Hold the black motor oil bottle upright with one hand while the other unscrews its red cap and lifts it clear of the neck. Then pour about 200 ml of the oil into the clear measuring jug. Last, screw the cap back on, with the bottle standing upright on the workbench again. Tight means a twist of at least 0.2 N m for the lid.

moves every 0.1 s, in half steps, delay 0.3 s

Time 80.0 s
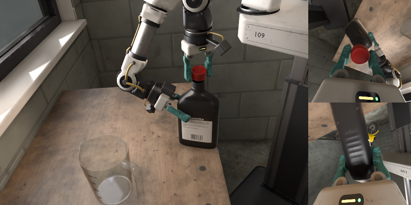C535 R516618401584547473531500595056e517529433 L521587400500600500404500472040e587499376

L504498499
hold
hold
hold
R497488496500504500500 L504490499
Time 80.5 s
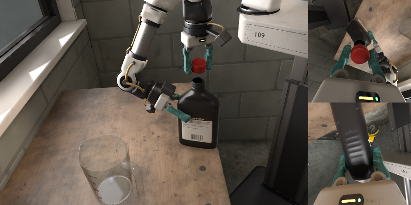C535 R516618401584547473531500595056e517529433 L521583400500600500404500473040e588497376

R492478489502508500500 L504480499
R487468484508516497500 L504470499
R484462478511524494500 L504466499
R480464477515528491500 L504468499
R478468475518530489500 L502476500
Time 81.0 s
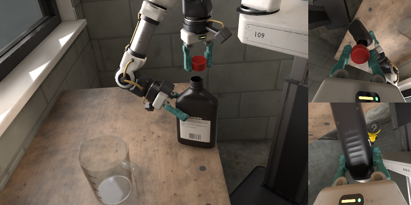C535 R515615400583547470535498594056e517528433 L521581400500600500404500473038e589496377

R475470472520532486500 L502486500e501502492
R475474472518532487500 L504494499
R475476470516532485500
R472476468515532483500
R470476468515532483500
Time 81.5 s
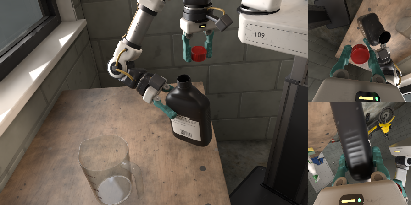C535 R508607393577546456558480579056e517524434 L521575400500600500404500473038e591494376

R470480468515532483500
R470482466513532482500
R470482465513530482500
R468484467511532480500e495514505
R470486466511532480500e493514507
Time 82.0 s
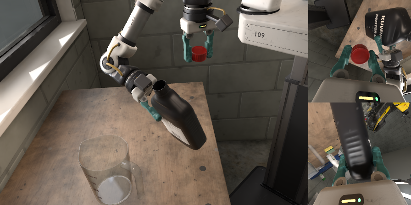C535 R500602385569543441573460555056e517524434 L521575400500600500404500473038e591494376

R470488466509532478500
R470490468509530478500
R478494475508526476500
R489498482508522474500
R500504490509514468500
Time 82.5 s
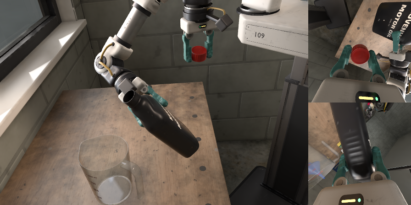C535 R490599375557537427575441529056e516526435 L521575400500600500404500473038e591495376

R510506496508506464500
R516510501508502464500
R517512503508502464500
R515510504506500464500
R512508502505500469500
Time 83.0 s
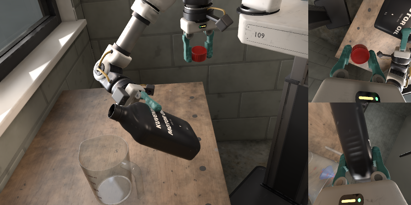C535 R489600372556528422559420513056e515533435 L521575400500600500404500473038e591495376

R510504500504500477500
R508502501504500485500
hold
R506496501500502498500
hold
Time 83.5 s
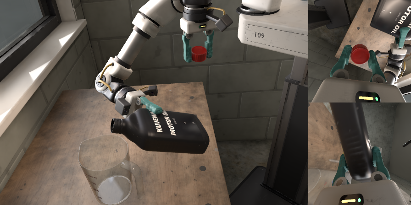C535 R491603372562517424535407508056e515542435 L521575400500600500404500473038e591495376

R504496499500500498500
hold
hold
R506490501501500484500
R509482503505500467500
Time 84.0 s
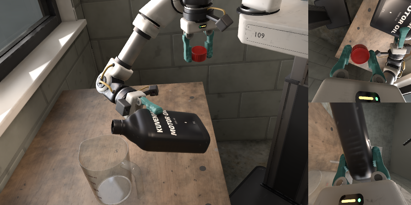C535 R491603372562516423534406507056e515543435 L521575400500600500404500473038e591495376

R506472501508500460500
R504464501508500464500
R504466501507500470500
R502474500504500477500
R502478500503500481500
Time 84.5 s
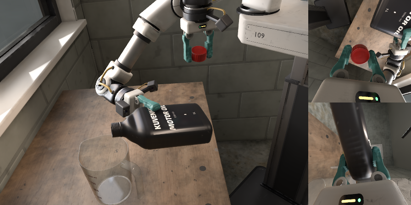C535 R492600372565506424512401503056e515546436 L521575400500600500404500473038e591495376

R500480500503500481500
R502482500502500486500
R502486500500500490500
R502490500501500494500
hold
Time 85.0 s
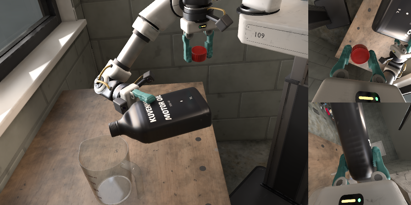C535 R491594372565496424492400498056e515546436 L521575400500600500404500473038e591495376

hold
hold
hold
R506494501
hold
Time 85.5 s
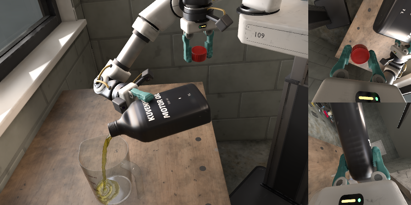C535 R491593372565494424488401497056e515546437 L521575400500600500404500473038e591495376

hold
hold
hold
hold
hold
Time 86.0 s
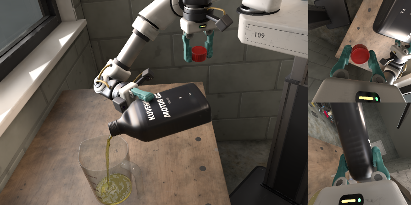C535 R491593372565494424489401497056e515546436 L521575400500600500404500473038e591495376

R504496501500500498500
hold
hold
R504494499
R504494499500500498500
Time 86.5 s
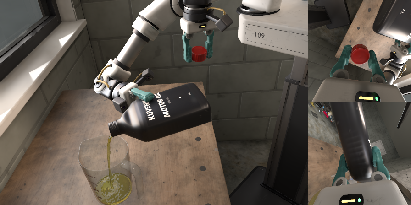C535 R491593373565494424488401497056e515546437 L521575400500600500404500473038e591495376

hold
R504496501500500498500
hold
hold
R504496499
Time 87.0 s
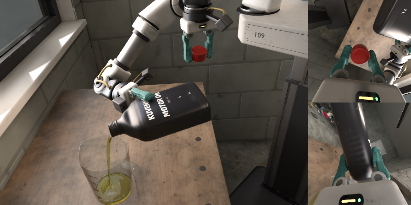C535 R491592372565493424487401497056e515546437 L521575400500600500404500473038e591495376

hold
hold
hold
hold
R504492501501500496500
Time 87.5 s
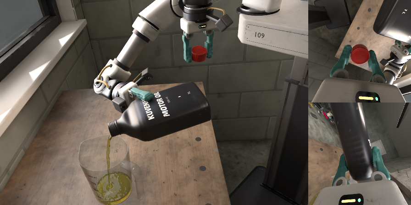C535 R491592372565493424486401497056e515546437 L521575400500600500404500473038e591495376

R502490500501500494500
R502490500501500494500
hold
R502492500499500496500
R502492500499500496500
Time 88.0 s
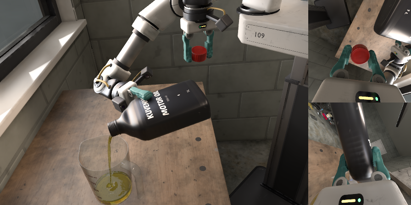C535 R491591372565492424483401496056e515546437 L521575400500600500404500473038e591495376

R504492499501500496500
R504494499501502496500
hold
hold
R504496501
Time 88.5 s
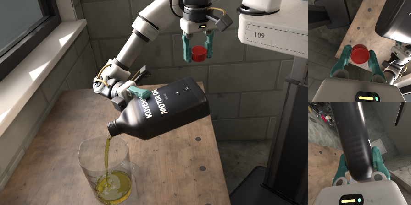C535 R490590372564490424479402495056e515546437 L521575400500600500404500473038e591495376

hold
hold
hold
R506500499498500502500
R506504501497500507500
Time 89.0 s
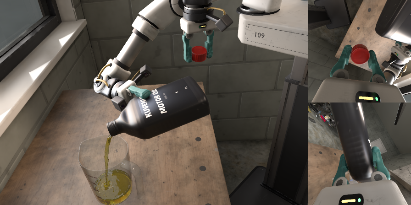C535 R490590372564490424478402495056e514546437 L521575400500600500404500473038e591495376

R506508501498500512500
R508516501496500523500
R511524502493498532500
R511530502492500536500
R508532501494500536500
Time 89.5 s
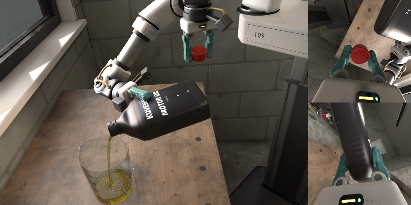C535 R491592372564493424485401497056e515546437 L521575400500600500404500473038e591495376

R506530501494500537500e498498502
R504526499492500538500
R500516500492500538500
R498508500492500536500
R496496499492500536500
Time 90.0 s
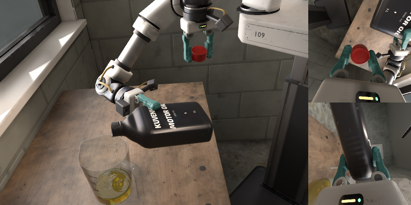C535 R492600373564508424518402504056e515545436 L521575400500600500404500473038e591494376

R496488499492500538500
R493484497494500537500
R491482497494500536500
R490484500491498534500
R492486503491496534500
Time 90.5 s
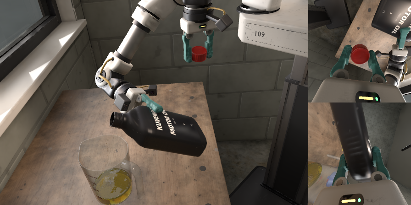C535 R490602372558524422550414511056e515538435 L521575400500600500404500473038e591494376

R504490510493490530500
R517494515492482528500
R526498524492474524500
R533502529491470522500
R536504533491470520500
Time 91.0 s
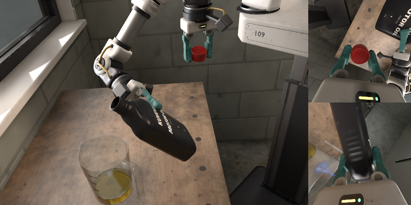C535 R488599373553535423573434520056e516528435 L521575400500600500404500473038e591494376

R538506534491470518500
R538508534489468518500
R538510532487468518500e501498504
R538512532487468516500
R538514534487468516500
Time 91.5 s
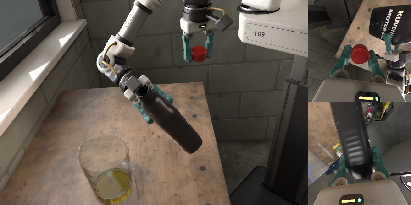C535 R496601381564541435576452545056e517524434 L521575400500600500404500473038e591494376

R536514533485468517500
R536516531484470515500
R533518529484470513500
R531520529484468513500
R529522528482468513500
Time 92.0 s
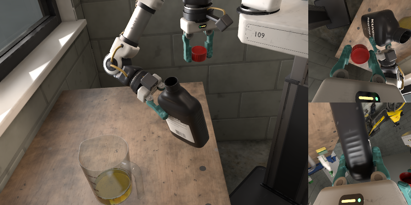C535 R505605390574545449565472571056e517523435 L521575400500600500404500473038e591495376

R529524526482470511500
R529524526481470509500
R526524524483472509500 L502500500
R524526520489478506500 L502506500
R517524515494484503500 L504516501
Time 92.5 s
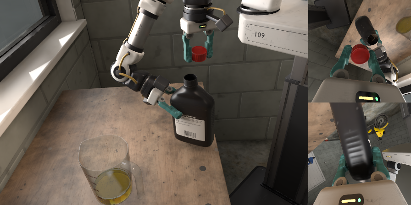C535 R512611397581546464544492589056e517525434 L521575400500600500404500473038e591495376

R510516509 L504526501
R507508503 L504530499
R504502499 L504526499
L504520501500500502500
L504512501
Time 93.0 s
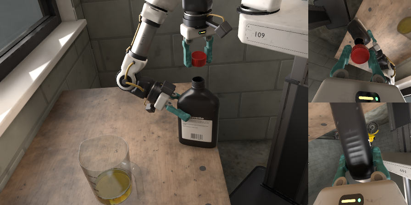C535 R516617401584547473531500595056e517529433 L521579400500600500404500473038e590496376

hold
L504498499
hold
hold
hold
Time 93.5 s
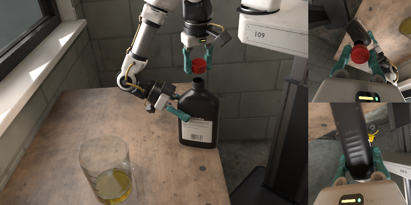C535 R516618401584547473531500595056e517530432 L521583400500600500404500473038e588498375

hold
hold
L504512501
L505526503
L505538503
